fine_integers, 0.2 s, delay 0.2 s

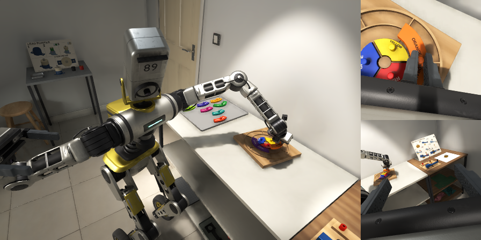R 162 -398 451, 73 68 -7, 68 -73 3, 110. L 487 578 89, 7 64 -77, 99 -12 0, 11. Base. Camera 639 -448 786, -55 63 -55, 74 67 3
16216,-39844,45119,-18534,-7576,-17469,11000,48714,57849,8909,-19344,-17191,-7026,1097,0,0,0

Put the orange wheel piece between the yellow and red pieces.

16193,-39847,45128,-18528,-7577,-17471,11000,48709,57983,8432,-19362,-17179,-7060,0,-9,-6,0
